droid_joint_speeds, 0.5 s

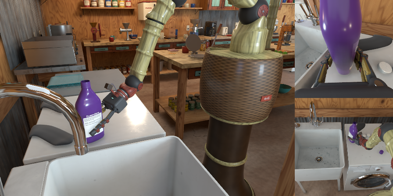R joints 94 51 45 62 140 45 15, 104 -802 54, 40 -79 -47, -89 -45 0, 59. Torso joints 402. Camera 832 -795 463, -88 29 -38, 32 95 -1

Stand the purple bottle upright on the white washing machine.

[0.00, 0.00, 0.00, 0.00, 0.00, 0.00, 0.00, 0.35, 0.000]
